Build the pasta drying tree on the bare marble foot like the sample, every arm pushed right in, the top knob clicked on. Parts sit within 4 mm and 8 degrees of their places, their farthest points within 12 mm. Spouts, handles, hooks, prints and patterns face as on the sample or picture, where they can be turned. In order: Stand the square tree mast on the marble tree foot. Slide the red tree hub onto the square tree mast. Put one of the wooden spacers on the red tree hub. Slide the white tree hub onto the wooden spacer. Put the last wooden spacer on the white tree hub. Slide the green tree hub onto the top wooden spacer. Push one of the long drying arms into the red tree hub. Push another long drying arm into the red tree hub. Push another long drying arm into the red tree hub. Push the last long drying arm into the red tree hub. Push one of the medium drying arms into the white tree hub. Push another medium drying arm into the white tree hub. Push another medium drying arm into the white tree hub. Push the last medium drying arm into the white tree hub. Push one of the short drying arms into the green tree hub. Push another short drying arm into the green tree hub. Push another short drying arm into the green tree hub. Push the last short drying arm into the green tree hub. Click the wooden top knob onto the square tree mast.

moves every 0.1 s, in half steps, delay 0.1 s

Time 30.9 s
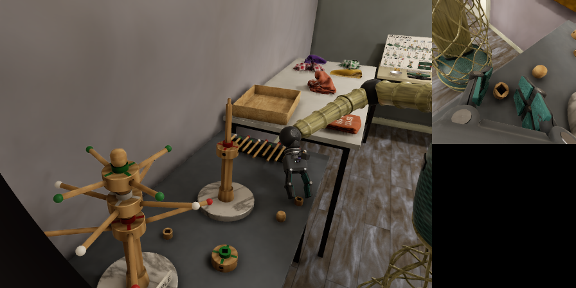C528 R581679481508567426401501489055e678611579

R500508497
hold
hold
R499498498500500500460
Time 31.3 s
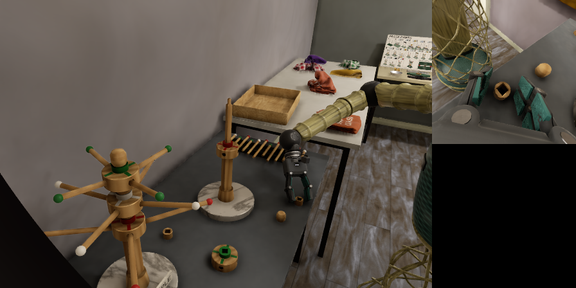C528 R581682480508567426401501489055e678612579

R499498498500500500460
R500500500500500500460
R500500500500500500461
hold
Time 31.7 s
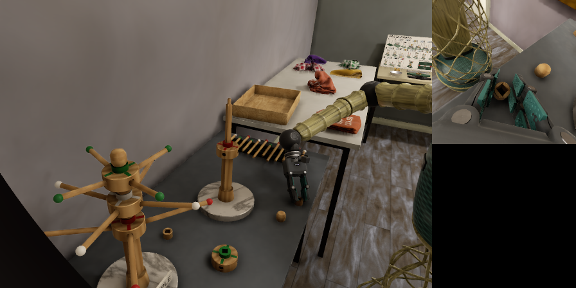C528 R581682480508567426401501489030e678612579

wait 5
R499500498
hold
hold
hold
R497492500
R492478499500502500500
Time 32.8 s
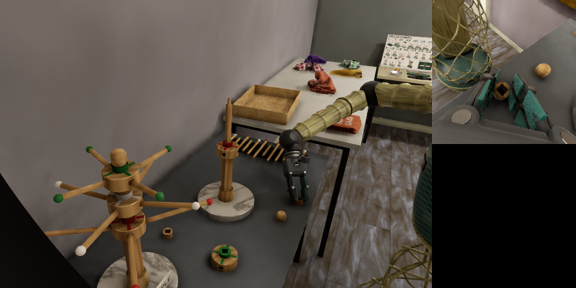C528 R580681480508567426401501489030e677612579

R480456497500504500500
R468436496500508500500e488476504
R453418497500510500500e480472502
R443406497500512500500e474470502
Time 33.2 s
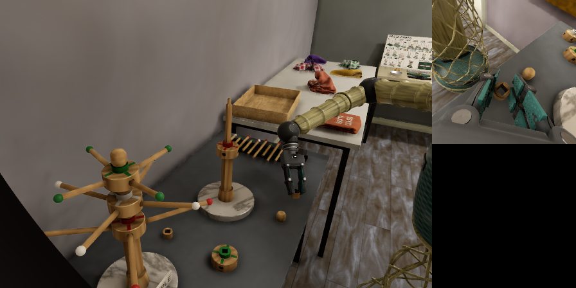C528 R575670480505567426400500494030e676608579

R437400498500514500500e472464503
R438402500500514500500e472460503
R440400502500516500500e471456501
R441398503500516500500e473458500
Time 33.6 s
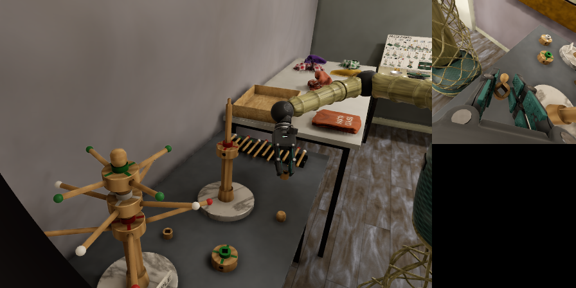C528 R561648480497567426400500504030e669600580

R445398505500516500500e474460499
R446396507498516501500e477456499
R449396507498518501500e479454498
R447394509500518500500e479450498
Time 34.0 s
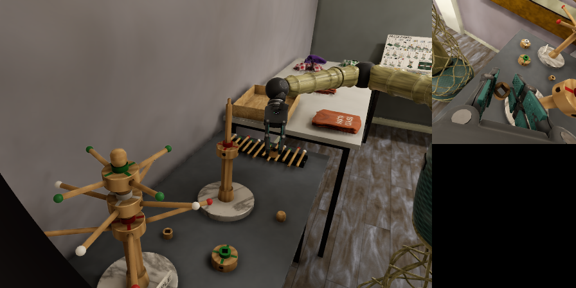C528 R549626481488567427401501517030e663590580

R450398509500518500500e474448494
R450396509500518500500e476450495
R451394511501518502500
R450398509501518502500
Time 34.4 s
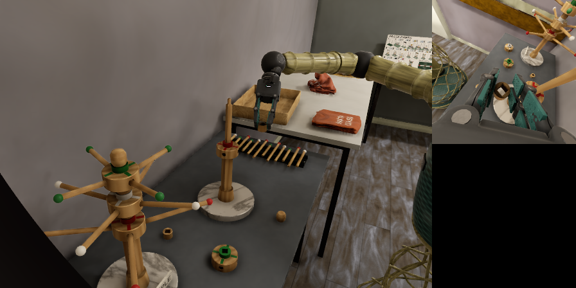C528 R538602484478567429405501530030e658579579

R443398507500520500500e468446486
R438404503500518500500e463450483
R432418495498516501500e458454479
R429430487498516501500e448456473
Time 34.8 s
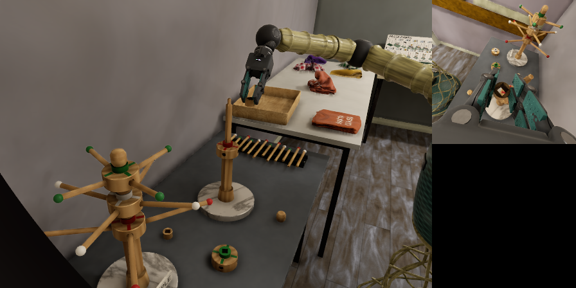C528 R525581485469567432409501542030e651567576

R433454482501512502500e448470473
R442474481501508502500
R461492484
R481500491
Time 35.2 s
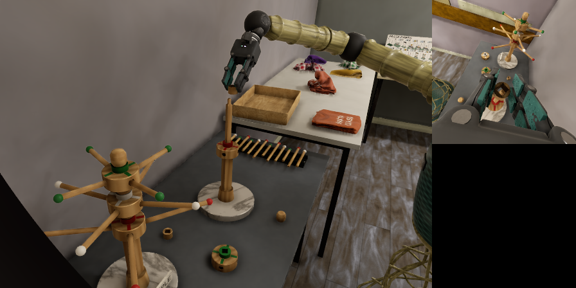C528 R512572481464567435413501549030e640559570

R493502497
hold
hold
hold
R502504499
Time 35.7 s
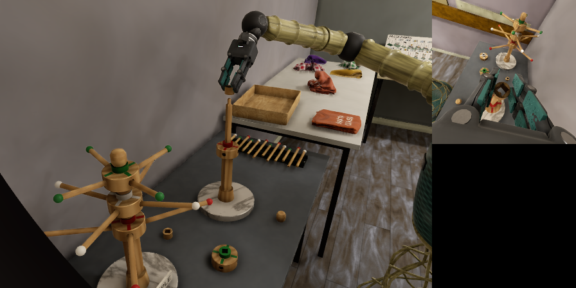C528 R510572481463567435413500549030e637559568

R500510500
R500520500
R500526500
R499530498
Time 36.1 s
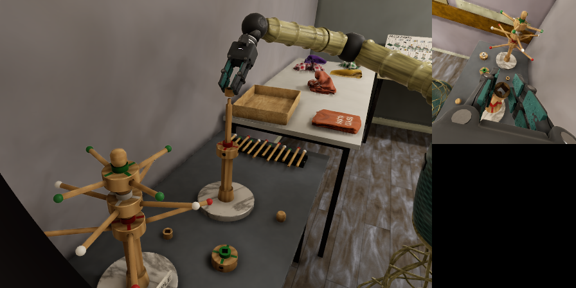C528 R510574481463567435413500549030e638560569

R499532498e500522503
R499538498
R502548499
R502560499
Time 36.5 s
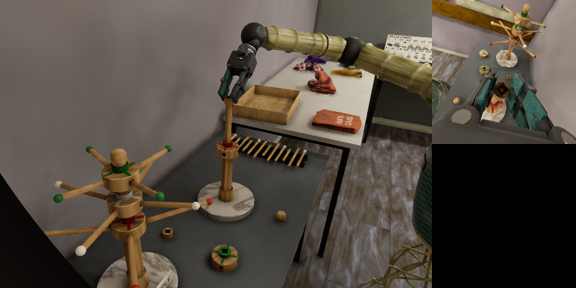C528 R510582481463567435413500549030e638564569

R500572497e501538504
R499582498e501546504
R499584498e506542505
R502578499e505534504
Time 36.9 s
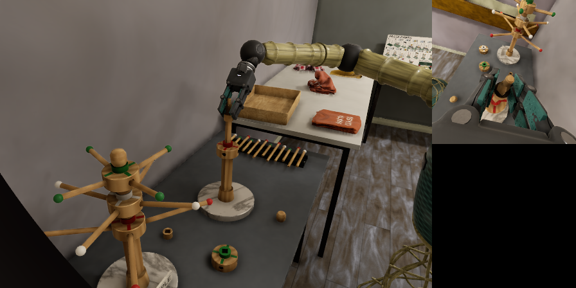C528 R510597481463567435413500549030e639572570

R502568499e501532502
R499552498
R499536498
R500520500
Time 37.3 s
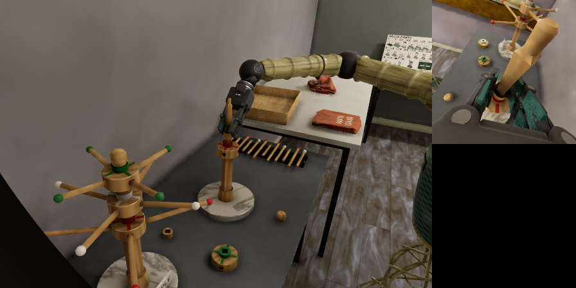C528 R510612481464567435413500549030e639578571

R502510499
hold
R500502500500500500520
hold
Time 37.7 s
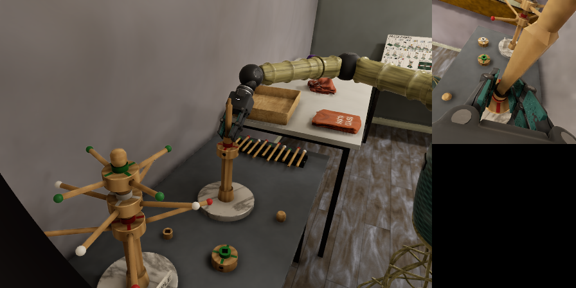C528 R510615481463567435413500549030e639580571

hold
hold
hold
hold
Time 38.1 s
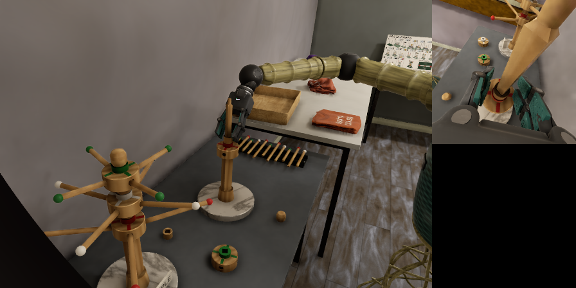C528 R510616481463567435413500549050e639580571

R505494506
R511486515
R519478526500502500500
R531474532500504500500e538496519
R550478521500506500500
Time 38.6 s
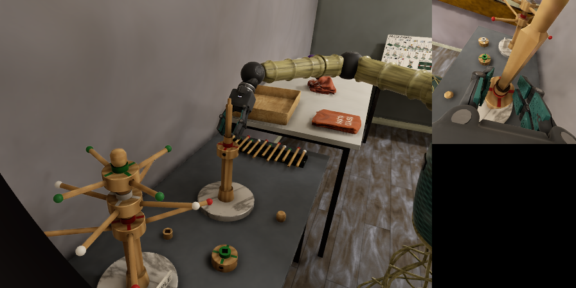C528 R512613484463567435413500550050e642578572

R564484500500510500540
R574492469500516500540
R575502441500522500540e552466517
R563512417500524497539e521462505
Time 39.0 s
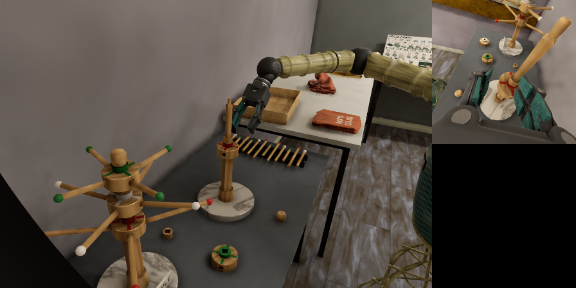C528 R525610484457566439418500557063e655574578

R541516404500522497500e485458493
R515520395502520499500e446460477
R496522389500520500500e422470467
R482528390500520500500e402490457
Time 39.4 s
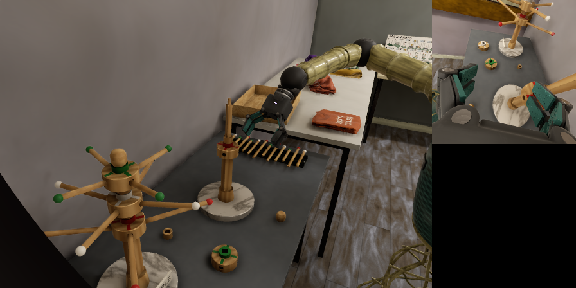C528 R535613464448567447429500570102e653565576

R472530389500518500500e392508450
R463534391500514500500e386530442
R460536390500510500500e388540433
R459538392500508500500e394544431
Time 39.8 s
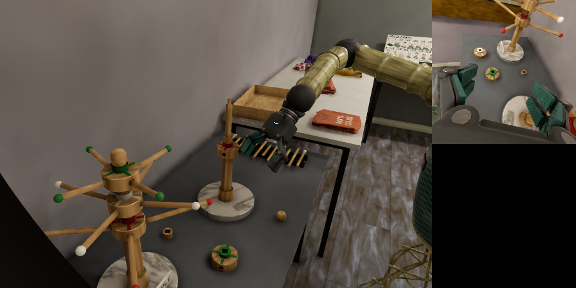C528 R530620440441567454439500579102e630566565

R460542393500506500500e400548427
R458542394e407550422
R458550394
R458550397
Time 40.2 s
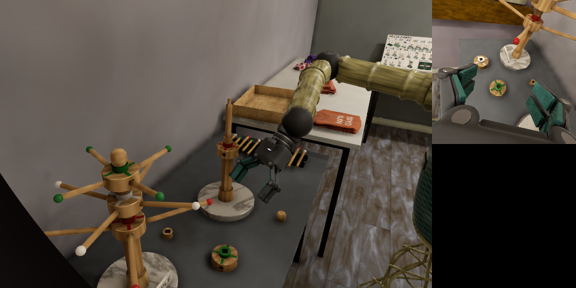C528 R521629416440567457442500581102e607576549

R462556399
R463560401e436564411
R464564403
R468568407
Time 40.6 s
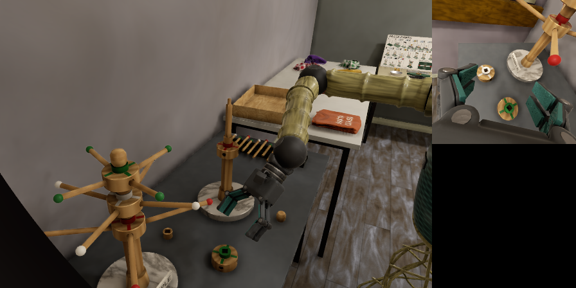C528 R513640393440567457442500581102e591586529

R470572413
R473576426
R477574440e480566435
R483558463e491556457
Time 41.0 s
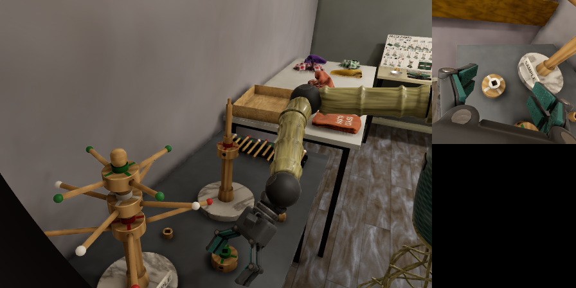C528 R506656374440567457442500581102e582598510

R489540481e497536475
R494518495e499516488
R499506498e500506497
Re501502502
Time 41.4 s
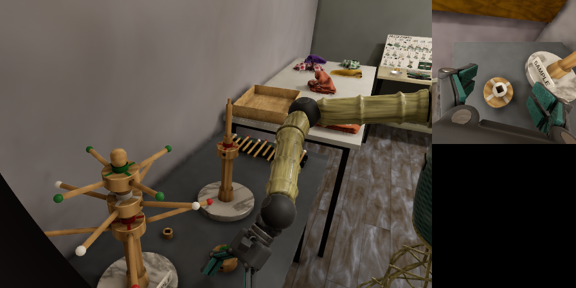C528 R504665368440567457442500581102e580606504

hold
hold
hold
R499508498
R496518498
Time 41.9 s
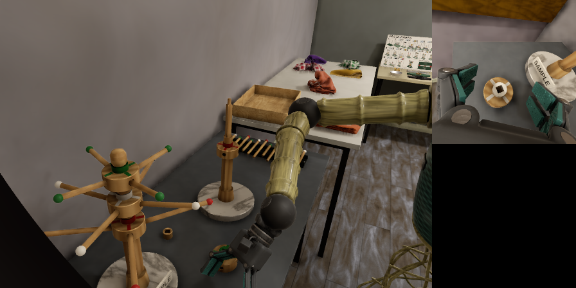C528 R503665368440567457442500581102e580607504

R494530495498500501500
R493540493
R491546491
R488544494
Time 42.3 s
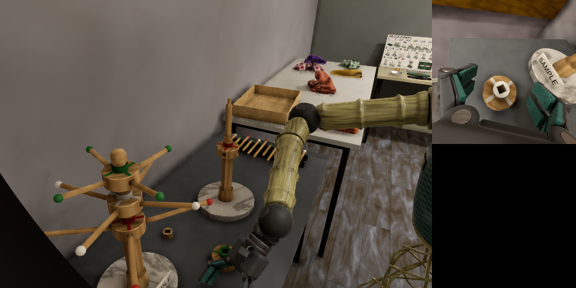C528 R502672367439566456442500581102e581611502

R491542494
R492534496
R496524495
R498514497
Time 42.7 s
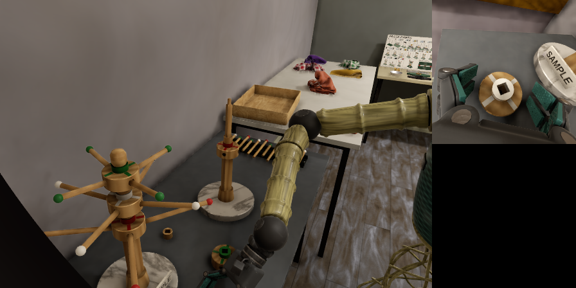C528 R500681366439566456442500581102e581616499

R499508498
hold
hold
R500498500500502500460
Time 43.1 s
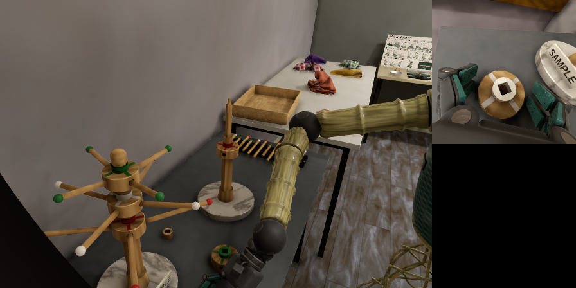C528 R500683365439566456442500581102e581617498

R500498500500502500460
R502500499500500500460
R500500500500500500460
R498502501500500500490
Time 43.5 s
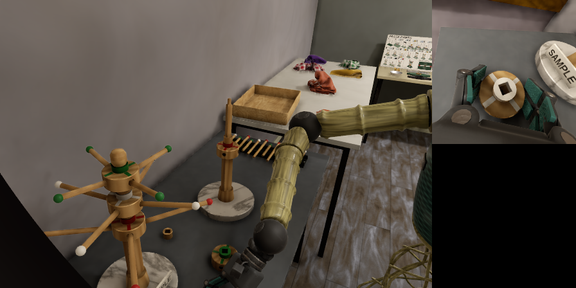C528 R500682365439566457442501582077e581617498

R500500500500500500490
R500500500500500500490
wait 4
R501492502
R502478506
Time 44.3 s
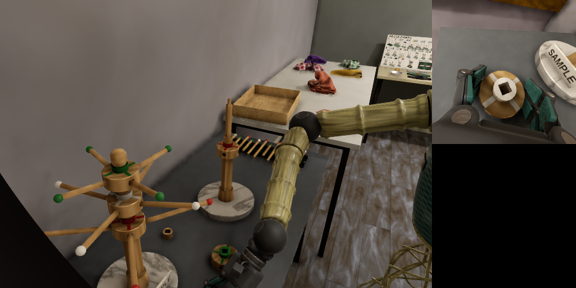C528 R500682365439567457442501582077e581617498

R504458522
R506442540
R511430559e512450561
R514424571e520446572
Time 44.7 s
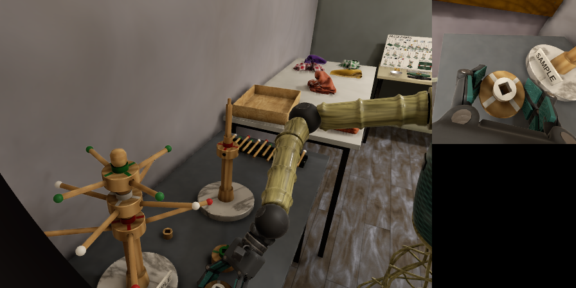C528 R501672372439566457443500582077e582611504

R514422581
R515420585
R516422587500498500500
R516424584
